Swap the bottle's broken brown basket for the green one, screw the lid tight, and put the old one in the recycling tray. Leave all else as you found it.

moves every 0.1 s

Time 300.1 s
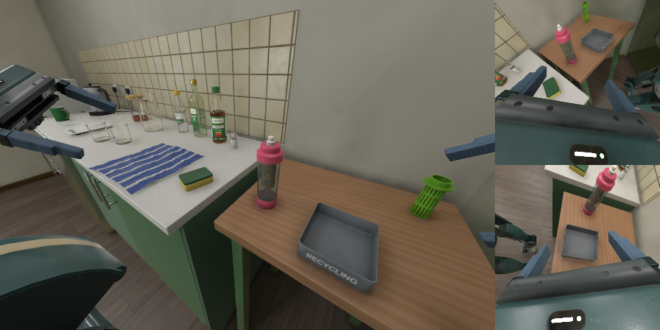C529 R568535291445565553530456585110e627555221 L432523323584548525504541409110e377527242 E528529

hold
R500497500 L500497500
R500490500e500491500 L500490500e500491500
R500482500e500482500 L500482500e500482500
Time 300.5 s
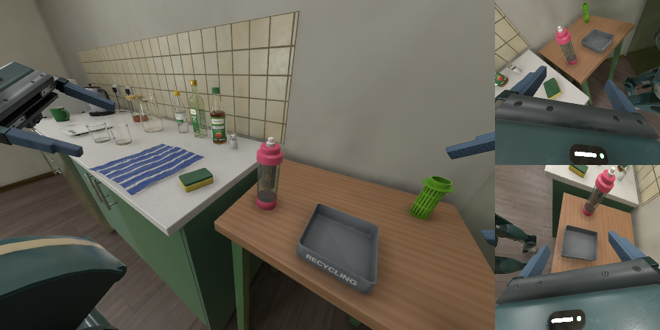C529 R568534291445565553530456585110e627555221 L432522323584548525504541409110e377528242 E528529

R500476500e500477500 L500476500e500477500
R500475500e500476502 L500475500e500477501
R500476500e500477502 L500476500e500478501
R500481500e500480499 L500481500e500480500
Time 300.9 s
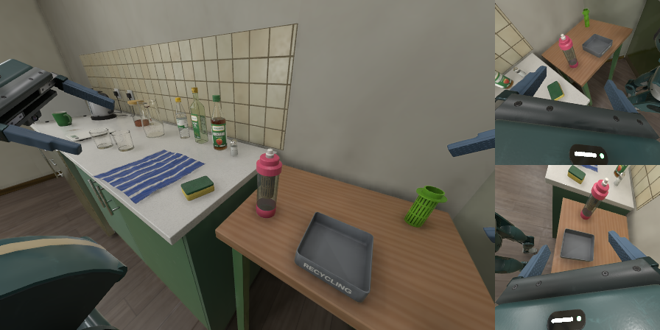C529 R568533291445565553530456585110e627553222 L432521323584549525503541409110e377526242 E528529

R500488500e500485496 L500488500e500483498
hold
hold
hold
